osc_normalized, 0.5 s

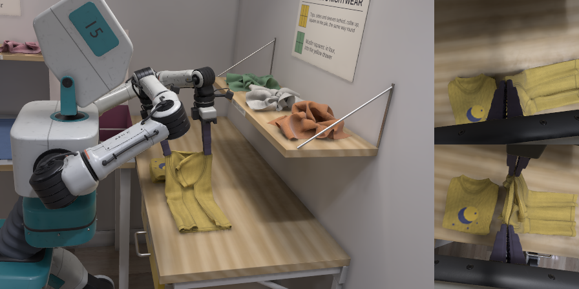R 367 130 955, 31 1 -95, 0 -100 -1, 3. L 507 131 953, 14 0 -99, 0 -100 0, 3. Base. Camera 143 -1171 1504, 27 89 -36, 96 -26 9

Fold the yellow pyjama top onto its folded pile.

[0.011, -0.273, 0.047, 0.053, -0.016, 0.015, 0.96, 0.013, -0.270, 0.044, 0.019, -0.014, 0.011, 0.96, 0.000, 0.000, 0.000]
